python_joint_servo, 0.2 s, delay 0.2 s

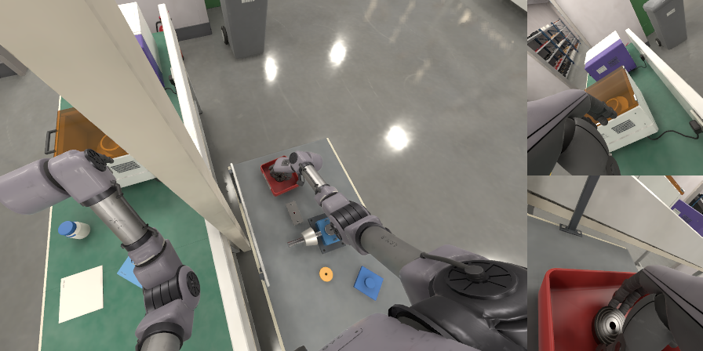R joints 21 11 49 48 -50 -67, 526 -301 19, 2 2 -100, 77 64 2, 45, tips 15 15 124, 23 75 125, 5 76 125, -12 43 56, -28 40 51. L joints 37 -10 99 -10 -99 -2, 608 214 428, 0 0 -100, -100 0 0, 96, tips 15 12 123, 26 -105 124, 5 -106 125, -16 -106 122, -40 -102 103. Torso joints 675. Base. Head -30 66. Camera 212 -30 945, 35 -20 -91, -50 -87 0
right.servo_j([0.372, 0.198, 0.859, 0.844, -0.869, -1.168])
right.gripper.move(0.045)
right.move_thumb(0.015, 0.015, 0.124)
right.move_index(0.023, 0.075, 0.125)
right.move_middle(0.005, 0.076, 0.125)
right.move_ring(-0.012, 0.043, 0.056)
right.move_little(-0.028, 0.040, 0.051)
left.servo_j([0.641, -0.173, 1.729, -0.175, -1.722, -0.027])
left.gripper.move(0.096)
left.move_thumb(0.015, 0.012, 0.123)
left.move_index(0.026, -0.105, 0.124)
left.move_middle(0.005, -0.106, 0.125)
left.move_ring(-0.016, -0.106, 0.122)
left.move_little(-0.040, -0.102, 0.103)
torso.move(0.675)
base.move(0.000, 0.000, 0.000)
head.move(-0.524, 1.152)

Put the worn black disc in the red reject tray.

right.servo_j([0.366, 0.201, 0.868, 0.849, -0.870, -1.168])
right.gripper.move(0.047)
right.move_thumb(0.015, 0.014, 0.124)
right.move_index(0.023, 0.076, 0.125)
right.move_middle(0.005, 0.077, 0.125)
right.move_ring(-0.012, 0.043, 0.057)
head.move(-0.523, 1.151)
